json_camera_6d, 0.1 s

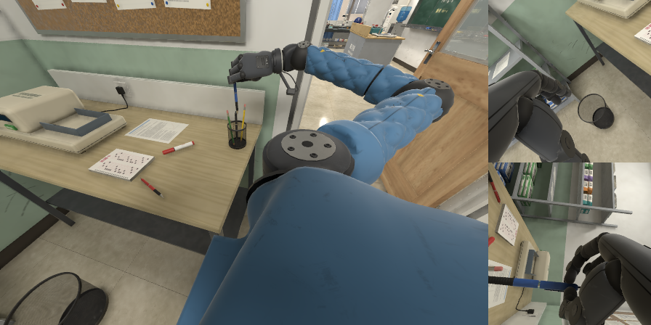R -38 -276 544, -70 -4 72, -71 23 -67, 0, tips 17 34 108, 25 54 109, 6 45 64, -14 43 57. L -363 104 188, 0 74 68, 96 19 -20, 96, tips 17 13 122, 29 -106 123, 6 -107 125, -18 -107 121. Camera 443, 0 -73 -68
{"right": {"position": [-0.038, -0.276, 0.544], "rotation": [0.135, 0.972, 0.192, -0.706, 0.230, -0.670], "gripper": 0.000, "thumb": [0.017, 0.034, 0.108], "index": [0.025, 0.054, 0.109], "middle": [0.006, 0.045, 0.064], "ring": [-0.014, 0.043, 0.057]}, "left": {"position": [-0.363, 0.104, 0.188], "rotation": [0.276, -0.651, 0.707, 0.961, 0.188, -0.202], "gripper": 0.096, "thumb": [0.017, 0.013, 0.122], "index": [0.029, -0.106, 0.123], "middle": [0.006, -0.107, 0.125], "ring": [-0.018, -0.107, 0.121]}}

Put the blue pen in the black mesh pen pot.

{"right": {"position": [-0.030, -0.266, 0.561], "rotation": [0.068, 0.979, 0.191, -0.718, 0.181, -0.672], "gripper": 0.000, "thumb": [0.019, 0.042, 0.104], "index": [0.025, 0.046, 0.104], "middle": [0.006, 0.045, 0.064], "ring": [-0.014, 0.043, 0.057]}, "left": {"position": [-0.363, 0.104, 0.188], "rotation": [0.276, -0.652, 0.706, 0.961, 0.189, -0.201], "gripper": 0.096, "thumb": [0.017, 0.013, 0.122], "index": [0.029, -0.106, 0.123], "middle": [0.006, -0.107, 0.125], "ring": [-0.018, -0.107, 0.121]}}
